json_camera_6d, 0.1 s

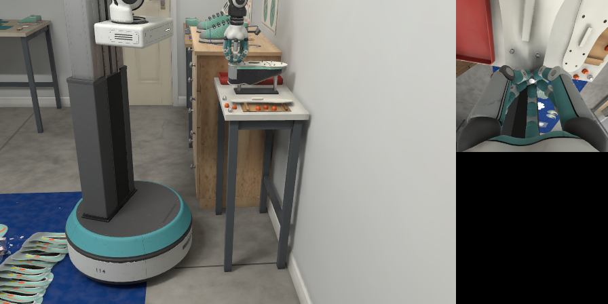R 32 -409 1792, -4 90 43, -60 33 -73, 18, tips 0 -17 146, 16 -6 146, 10 14 146, -10 14 146, -17 -5 147. Camera 1379, 3 -90 -43
{"arm": {"position": [0.032, -0.409, 1.792], "rotation": [0.798, 0.288, -0.530, -0.602, 0.327, -0.728], "gripper": 0.018, "thumb": [0.000, -0.017, 0.146], "index": [0.016, -0.006, 0.146], "middle": [0.010, 0.014, 0.146], "ring": [-0.010, 0.014, 0.146], "little": [-0.017, -0.005, 0.147]}}

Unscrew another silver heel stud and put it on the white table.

{"arm": {"position": [0.032, -0.407, 1.793], "rotation": [0.529, 0.386, -0.756, -0.848, 0.203, -0.490], "gripper": 0.017, "thumb": [0.000, -0.017, 0.146], "index": [0.017, -0.006, 0.146], "middle": [0.010, 0.013, 0.146], "ring": [-0.010, 0.014, 0.146], "little": [-0.016, -0.005, 0.146]}}
